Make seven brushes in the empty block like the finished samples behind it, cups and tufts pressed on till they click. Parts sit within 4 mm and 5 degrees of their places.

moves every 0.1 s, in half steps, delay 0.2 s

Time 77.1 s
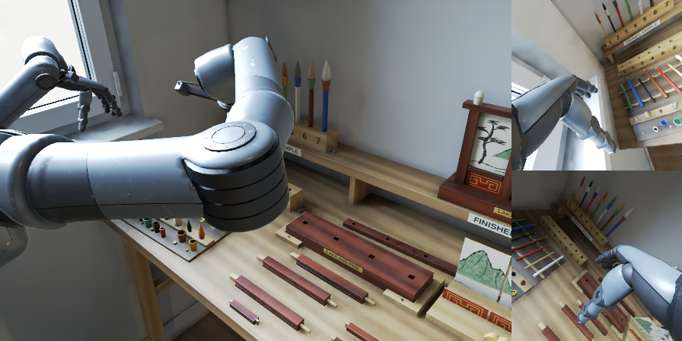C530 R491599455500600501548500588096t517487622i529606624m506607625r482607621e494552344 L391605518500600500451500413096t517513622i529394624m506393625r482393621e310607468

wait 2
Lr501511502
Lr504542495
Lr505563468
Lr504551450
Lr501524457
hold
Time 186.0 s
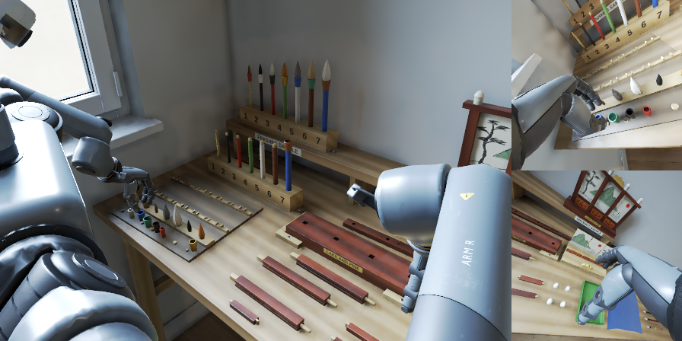C530 R560612363500600500587500550096t517487622i529606623m506607625r482607621e505564268 L413658493500600500458500409026t517474623i526431624m506431624r487460567e343546452

L513532484
L508534491
L502530497
L499524497t500498500i500501500m500502500
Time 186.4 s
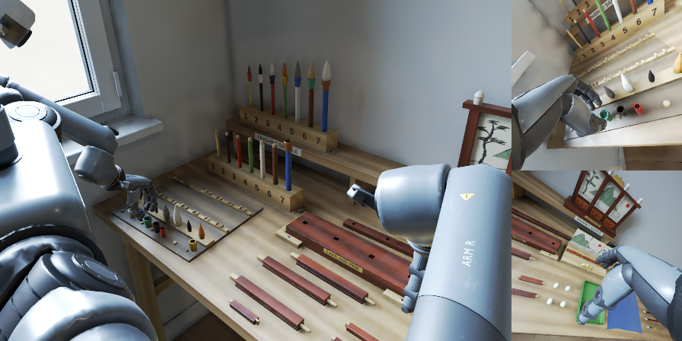C530 R560612363500600501587500550096t517487622i529606623m506607625r482607621e505564268 L415664490500600500458500409026t517474623i526431624m506431624r487460567e346550458

L499514497t500496500i500503500m500504500
L501506498m500504500
L500502500t500497500i500504500m500504500
Lt500497500i500503500m500504500
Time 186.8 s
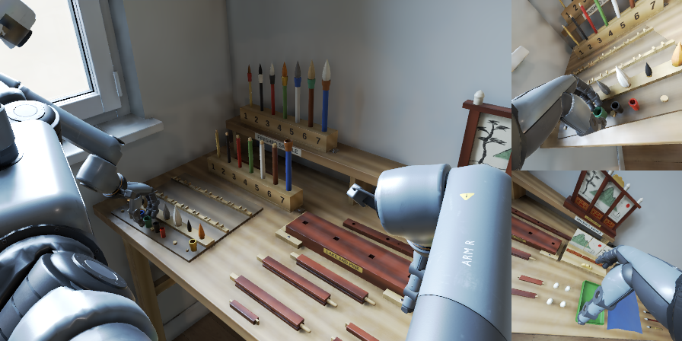C530 R560612363500600501587500550096t517487622i529606623m506607625r482607621e505564268 L415668490500600501458501409021t517471623i525434624m506435624r487460567e348551461

Lt500502500i500504500m500504500
Lt500499500i500499500m500501500
Lt501492498i500502499m500502499r500500498
Lt501485496i500504499m500504498r500500497
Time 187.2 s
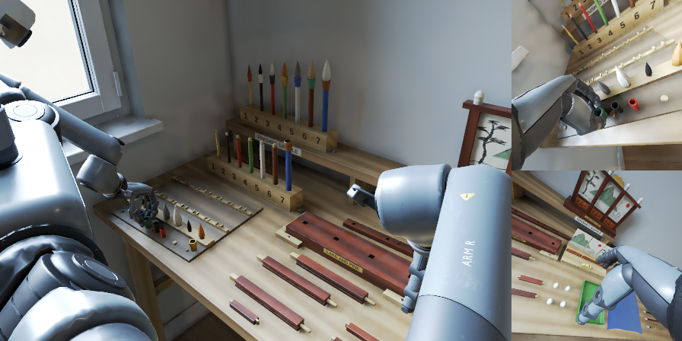C530 R560612363500600501587500550096t517487622i529606623m506607625r482607621e505564268 L415668490500600501458501409019t517472623i525436624m506438625r487460567e348551461

Lt501488497
Lt501489497i499507498m500506497r500500497
Lr500500497
Lt501489497r500500497
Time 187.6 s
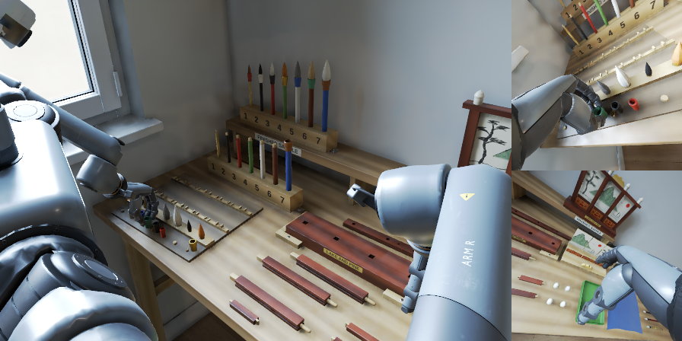C530 R560612363500600501587500550096t517487622i529606623m506607625r482607621e505564268 L415668490500600500458501409015t517468623i525435624m506438624r487460564e348551461

Lt501488497m500506498r500500497
Lr500500497
Lt501487496i499507498
L500496500r500499498
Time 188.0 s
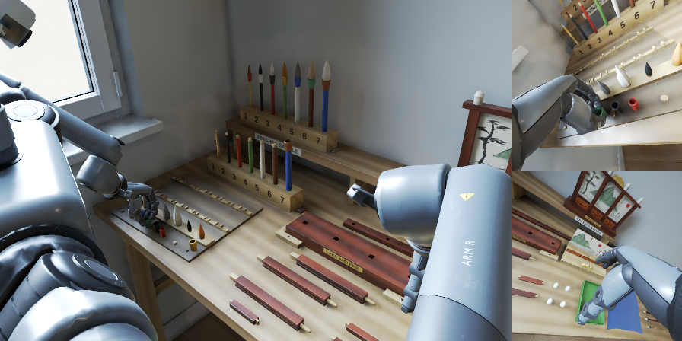C530 R560612363500600501587500550096t517487622i529606623m506607625r482607621e505564268 L415668490500600500458501409015t517469623i525436624m506438624r487460560e348551461

L502474501
L506448502
L521426504501500503500r500499499e478478461
L543414511504502505500e489486476
